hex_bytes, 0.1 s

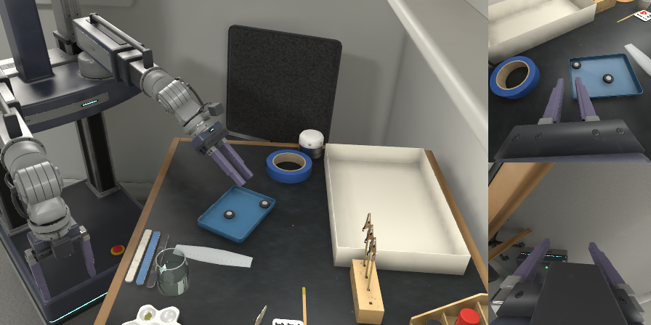R -340 691 610, 0 100 0, -77 0 -64, 80. L 1 606 841, 65 64 -40, -53 0 -85, 22. Camera 1410, 0 56 83, 100 0 0

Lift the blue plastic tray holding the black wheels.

7F98018058008008000007F57FF800800800800B8E
